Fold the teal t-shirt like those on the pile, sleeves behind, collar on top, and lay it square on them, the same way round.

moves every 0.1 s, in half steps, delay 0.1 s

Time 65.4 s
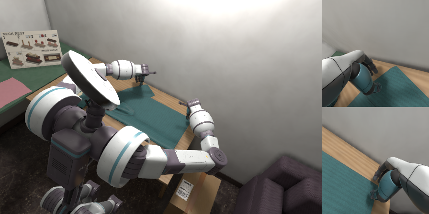C545 R608793525499600498548502588036t521530653i530586655m506586655e607727388 L503792606500600499540499408036t522470653i530414655m506414655e414715524

R505514512 L522516524502488500500e554502497
R507514509502500500500 L520514520502490500500e550500495
R505512508 L516512519502492500500
R503510506 L514512515502494500500
R500508504502500498500
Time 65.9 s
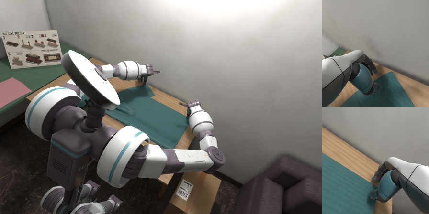C545 R609795527500600499548501588036t521530653i530586655m506586655e606729390 L507796611500600499547499412036t522470653i530414655m506414655e426716522

hold
R500498500
L500500500
hold
hold
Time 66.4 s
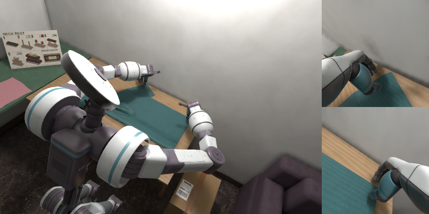C545 R609796527501600500548500588036t521530653i530586655m506586655e606729390 L508796611500600500547500412036t522470653i530414655m506414655e427716522

hold
L500500502
hold
L502500500
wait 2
R500502500 L500502500
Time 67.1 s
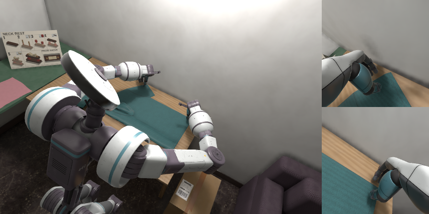C545 R609796527501600500548500588036t521530653i530586655m506586655e606729390 L508796611500600500547500412036t522470653i530414655m506414655e427716522

R500504500 L500506502
R500508500 L502512502
R500510500 L502512502
R500510500500500502500 L502512500
R500508500 L502510500
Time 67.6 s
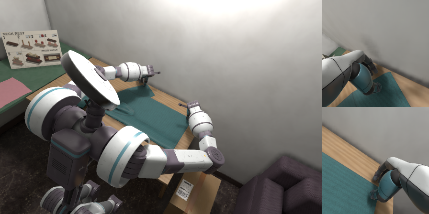C545 R609798527500600500548500588036t521530653i530586655m506586655e605730390 L508798611500600500547500412036t522470653i530414655m506414655e429717522

R500508498 L502512500
R500508498 L502512502
R500508500 L504512502
R500510500 L504510500
R500510500 L504512500
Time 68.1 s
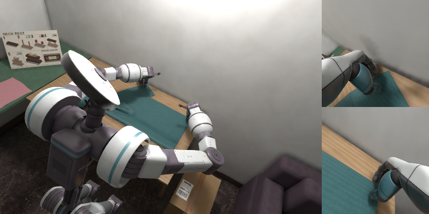C545 R609800527500600500548500588036t521530653i530586655m506586655e605731389 L509801612500600500547500412036t522470653i530414655m506414655e431719521

R500510498500502500500 L502512500
R500506500 L502508500
L500504502
hold
Rt501500500
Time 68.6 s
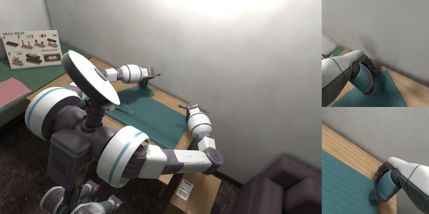C545 R609801527500600500548500587036t521530653i530586655m506586655e605731390 L510803612500600500547500412036t521470653i530414655m506414655e432720520

hold
hold
hold
L498498500
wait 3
R500502500
L500502500
R500504500 L500504500
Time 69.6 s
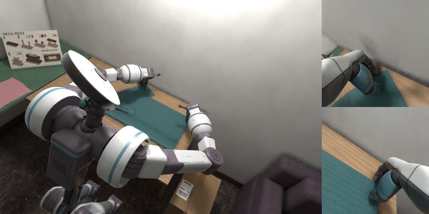C545 R609801527500600500548500587036t521530653i530586655m506586655e605731390 L509803612500600500547500412036t521470653i530414655m506414655e432720520

R500506500 L500506500
L500506500
L500506500
hold
R500506500
L498506500
Lt499501500
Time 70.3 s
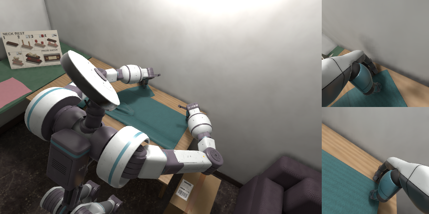C545 R609802527500600500548500587036t521530653i530586654m506586655e604732390 L509804611501600500547500412035t522470653i530414655m506414655e432720520

Rt500499500 L500506500500500502500
hold
hold
Rt500502500i500499500m500498500 Lt499499500i500502500m500502500
R500506498t500503500m500499500 L500506500t500497499i500503499
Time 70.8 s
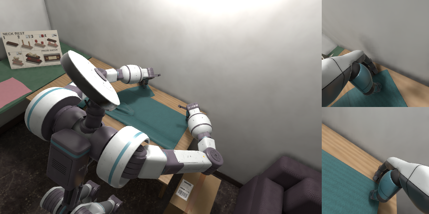C545 R609802527500600500548500587036t521530653i530586654m506586655e605732390 L509804611500600500547500412034t522469653i530415655m506414655e432720520

R498506496t501510498i500494499m500497499 L500506498t500499500i500502500
R498506496t502519495i500488497m500494498 L502506498
R498506496t502525492i500483495m500491497 L502504498t500492499i500505499m500503499
R500504496t502521493i500486496m500492497 L502506496t501482496i500512497m500507498
R500502498t501513496m500494499 L502506496t502474492i500517495m500510497
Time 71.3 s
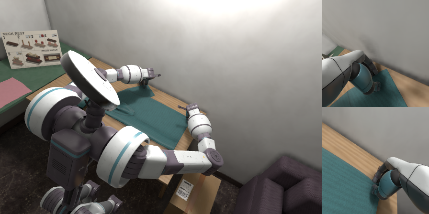C545 R609802526500600500549500587000t523553647i530571651m506575651e605732388 L510804610500600500547500412013t522456651i530425653m506421653e432720520

R498502498i499493499m500496500 Lt502479493i500514496m500508498
R496504496t501509497i499492498m500496500 L502502498t501487495i499509497m500506498
R498504496t501510497i499490498m500496500 L502502496t501490497i499509497m500504499
R498506496t501511497i500489497m500496500 L502504496t501489497i499510497m500504500
R497506494t501512496i500488496m501496499 L502504498t502489496i500511497m500504500
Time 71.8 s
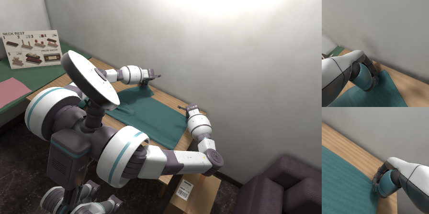C545 R608802525500600500548500587000t523555648i529571653m506571652e605732388 L510804610500600500547500412000t522446648i529429652m506428651e432721520

Rt501513496i500487496m501495499 L504504498t502488495i500513496m500505499
R499508494t501513495i500486495 L504506496t502487495i500514495m501505499
R499508494t501514495i500485495m500495499 L504506496t502487495
R497508494t501514494 L504506496m500504499
Rt501515494i499485495m500495498 L504506496t502487495i500514495m500505498
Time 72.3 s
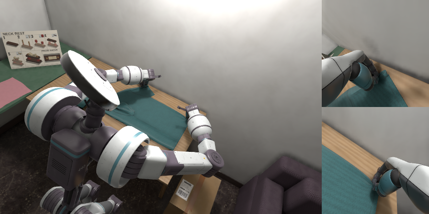C545 R608802524500600501548500587000t523556649i530570653m506568652e605732387 L511804609500600500547500412000t522445648i530431653m506431652e432721520

R500508496i499484494m500495498
R500508498 L502506498t502486495
R500508498t502516493m500494498
Li499513495m500505499
hold
Ri499484494 Lt503486494
Lt503485494i499514494m500505498
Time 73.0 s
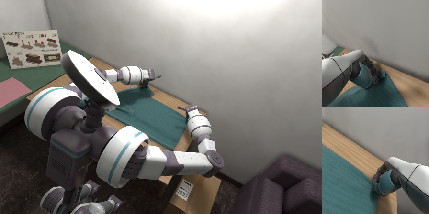C545 R608802524500600501549500587000t523556650i531569654m506567652e605732386 L511804608500600500547500412000t522444649i531433653m506433653e432721520

R500506500t502517493
Ri498485494m501495498
Li498515494m501506497
Rm501494498
hold
Rt502518492 Lt503484494
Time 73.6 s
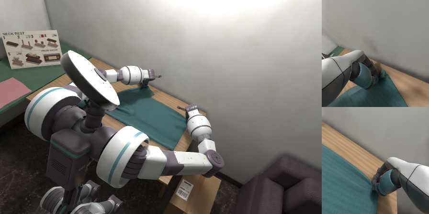C545 R607802524500600500548500587000t522556650i530568654m506566653e605732386 L511804608500600500547500412000t521444650i530433654m506433653e432721520

Ri499485493m500494497
Lt503484493
Lt503484493i499516494
Ri499485494
R502506500
Lt504483493i500517493m500507498
hold
hold
Lt503482492
Lm501506497
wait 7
R500498498502500500500 L500486498500508500500
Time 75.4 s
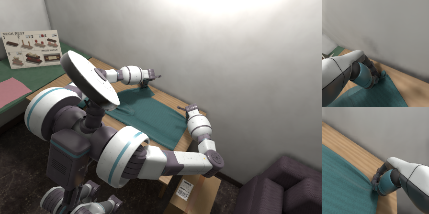C545 R607802524500600500548500587000t522556650i531567654m506566653e605732386 L511804608500600500547500412000t521444650i531434654m507435653e432721520

R500488498504500498500 L499464494502518502500
R500480496504500498500 L495448492504522502500
R497478494504500498500 L495444488504522502500i498517493
R495478492504500498500 L492446485504522502500m500504498
R497480492504500498500 L492452483504520502500e445472511
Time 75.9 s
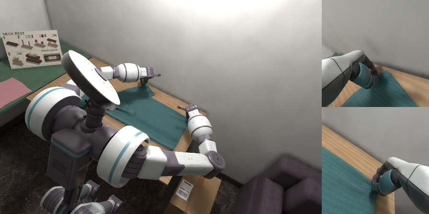C545 R607798523501600503548496587000t522556650i531567654m506566653e607731383 L510793606498600504532504405000t521444650i530433654m507437652e419716523

R500488496 L493472489502512500500
Lt504482492
hold
L502502502500500500500t503483492
L500500500t502490495i500512495m499501499
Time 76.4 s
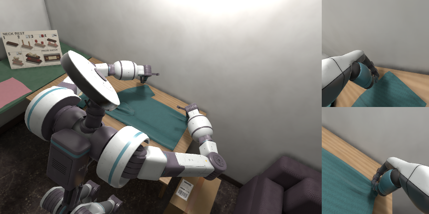C545 R607795522502600505548495587000t522556650i531567654m506566653e607731382 L509788605499600505525506403000t521444650i530433654m506437652e414713525

Lt501497499i500507498m499499501
L500500500t500503500i500502499m499497501
R500500500 L502504502500498500500t500505501i500501500m500496502
L502508502498496500500t500506501i500498500m500496501
L502512502498494500500t500511502i501493501m500493501
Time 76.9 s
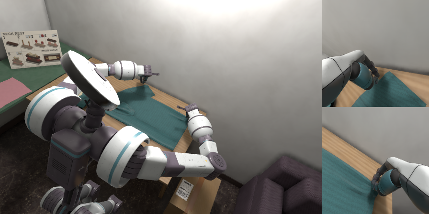C545 R607795522502600505548495587000t522556650i531567654m506566653e607731382 L509788605498600506526506404000t520448650i531433655m505434654e415714524

L502512504498492500500t500507502i499495501m500496501
L502512504498492498500t500507501i499494500m500494500
L502510504500492498500t500503501i499498500m500497500
L500510504500492500500t501505500i500495499m500495500
L502510502498494500500t501502501i500498500m500498501
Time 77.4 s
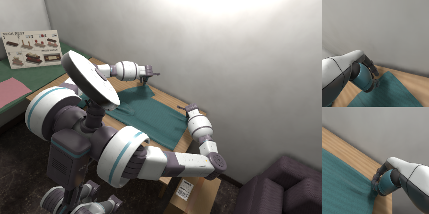C545 R607795522502600505548495587000t522556650i531567654m506566653e607731382 L510791606499600504533504406012t520459653i530426655m505426654e419715524

L502512504498494500500t501504500i500496500m500496500
L502512504498492500500t500501500i500499500m500499500
L502510504500492500500t500504500i499496500m501496500
L502510502500492500500t500501500i499499500m501499500
L502512502498494498500t500504500i500496500m500496500
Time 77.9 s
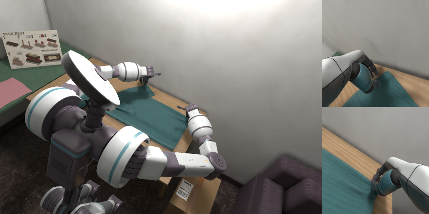C545 R607795522502600505548495587000t522556650i531567654m506566653e607731382 L510794606499600502539503408021t521463653i530421655m506421655e423717523

L502510504498494498500t500501500i500499500m500499500
L502510504498492500500t500504500i500496500m500496500
L502512504498492500500t500501500i500499500m500499500
L502512502500492500500t500504500i500496500m500496500
L502512502500494500500t501506500i500494500m500494500
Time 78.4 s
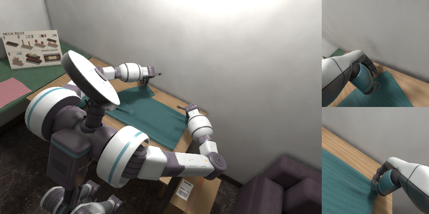C545 R607795522502600505548495587000t522556650i531567654m506566653e607731382 L511797607500600500545501411028t521466653i530418655m506418655e428718522

L502510502500496500500t501509501i500491500m500491500
L498510502t500510500i500490500m500490500
L500510500
L500512500
L500514500
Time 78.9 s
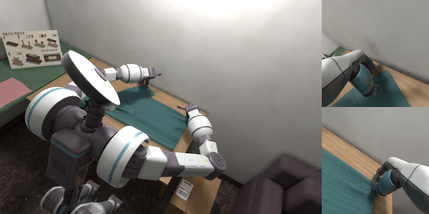C545 R607795522502600505548495587000t522556650i531567654m506566653e607731382 L511799608500600500547501412052t521478653i530405655m506406655e429720521

L500514500
L502512500
L500508500
L500506500
hold
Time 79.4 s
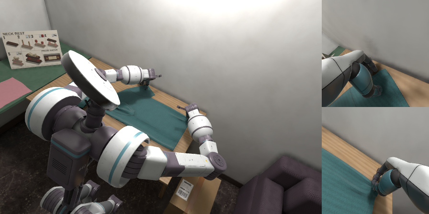C545 R607795522502600505548495587000t522556650i531567654m506566653e607731382 L511802608500600500547501412053t521479653i530405655m506405655e430721520

hold
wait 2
L500504500
L500506500
L500506500
L500504500
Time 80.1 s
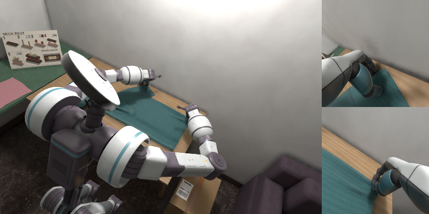C545 R607795522502600505548495587000t522556650i531567654m506566653e607731382 L511803608500600501547501412053t521479653i530405655m506405655e431722520

L500506500
L500506500
L500506500
Lt501501501
hold
L498506500500500500500
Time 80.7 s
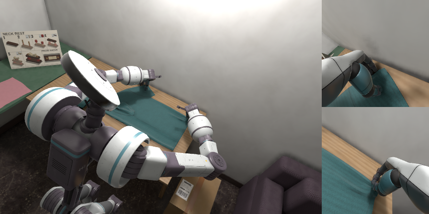C545 R607795522502600505548495587000t522556650i531567654m506566653e607731382 L511804608500600500547500412053t521478653i530405655m506405655e431722520

Lt501502500
Lt501502500
Lt501502500
hold
Lt501499500i500502500m500502500
L502506498t500497500i500503500
L504506496t501491499i500506499m500503499
L503506494t501482497i500511498m500506498
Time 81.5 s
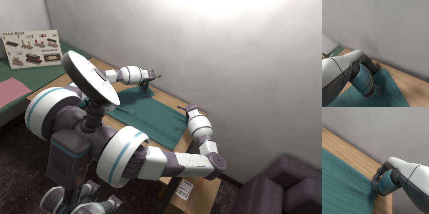C545 R607795522502600505548495587000t522556650i531567654m506566653e607731382 L511804607500600500547500412050t521477653i530407655m506407655e431722520

L502506496t502482497i500511498m500506499
L502506496t502477494i500515497m500509498
L502504496t502481495i500512497m500509498
L502504496t501488497i500509498m500508499
L502502496t500497500i500504500
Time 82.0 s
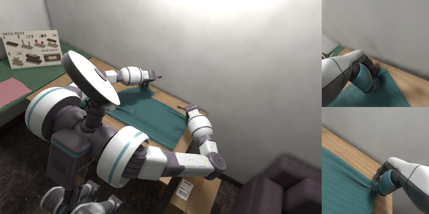C545 R607795522502600505548495587000t522556650i531567654m506566653e607731382 L512805606500600500547500412006t523449647i530426651m506419652e430723520

L503504494t500500501i500502501m500503501
L503506494t499501502
L503506494t499502502m500502501
L503508494t499501501i500502500m500502500
L503508494m500502500
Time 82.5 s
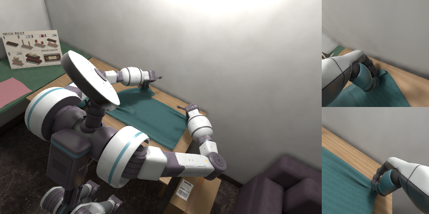C545 R607795522502600505548495587000t522556650i531567654m506566653e607731382 L513804605500600501547501412004t523450649i530427652m506423653e430723520

L503508494t500498500i500504500m500503500
L505508491t500495499i500506499m500504500
L505508491t501490497i500510497m500505499
L505508491t501487495i499511496m500506498
L505506493t501485494i499513495m500506498
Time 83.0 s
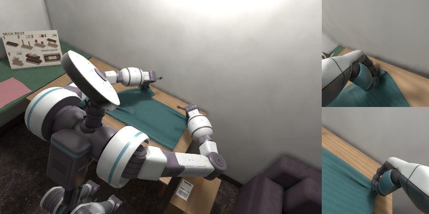C545 R607795522502600505548495587000t522556650i531567654m506566653e607731382 L513804603500600501547501412000t523448650i530428653m506428653e430723519

L505506493t502485494i499514495
L503506494t502484494m501505498
L503508494i500515495m501505498
L503506494t502484493m500506498
Lt502483493i500516494
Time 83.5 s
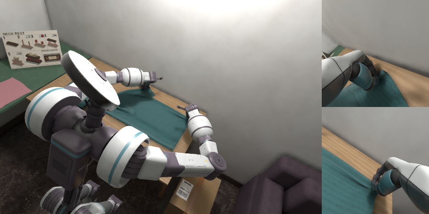C545 R607795522502600505548495587000t522556650i531567654m506566653e607731382 L514804602500600501547501412000t522447650i529428653m506429653e430723519

Lm500506498
L502508498
Lt502482493i499516495m501506498
L502506498
Li500516494
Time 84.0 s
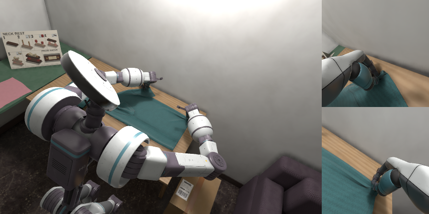C545 R607795522502600505548495587000t522556650i531567654m506566653e607731382 L514804602500600501547501412000t522449651i529430654m506431653e430723519

Lt502480492i500517493m500506497
hold
Lt502480492
hold
L500502498498502500500m500507497
R500500502 L498484498500510502500
R500498502502500500500 L496466498502516502500
L492454499504518502500t503479491
